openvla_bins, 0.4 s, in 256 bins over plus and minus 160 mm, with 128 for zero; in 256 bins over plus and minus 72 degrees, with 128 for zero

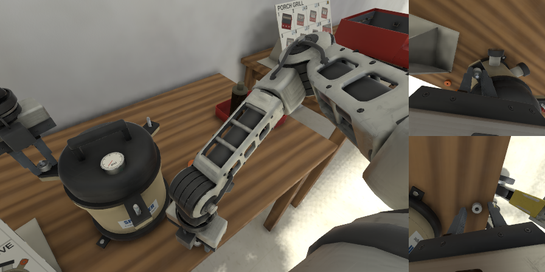R -16 234 456, 0 71 70, 85 37 -38, 48. L -323 55 398, 0 71 70, 60 -56 57, 20. Base. Camera 508, 0 -71 -70

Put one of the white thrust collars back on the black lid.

128 131 131 128 128 128 111 128 131 131 128 128 128 0 128 128 128
